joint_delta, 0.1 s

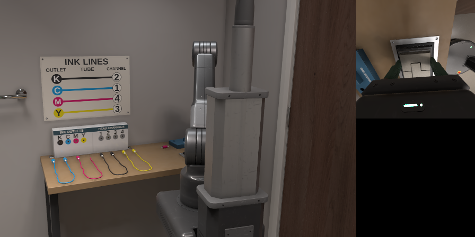R joints 19 57 64 0 58 -118, 622 -265 47, 0 0 -100, -99 -15 0, 76. Torso joints 471. Base. Camera -938 379 569, 93 -28 -23, -28 -96 2

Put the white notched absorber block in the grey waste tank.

R501501499500501499515 B500500500
